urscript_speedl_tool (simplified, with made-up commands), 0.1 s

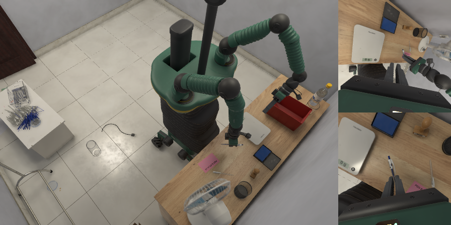R 378 1332 582, 13 99 3, -9 4 -99, 8. L 567 1162 723, -50 79 -35, -53 -60 -60, 9. Base. Camera 1918, -1 85 52, 100 1 0

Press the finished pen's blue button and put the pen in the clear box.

right: speedl(in_tool([0.024, -0.014, -0.065, 0.08, 0.11, -0.64]), a=5)
right: rq_move(255)
left: speedl(in_tool([-0.001, 0.011, 0.097, -0.64, -0.12, 0.02]), a=5)
left: rq_move(241)
set_base([0.000, 0.000, 0.00])
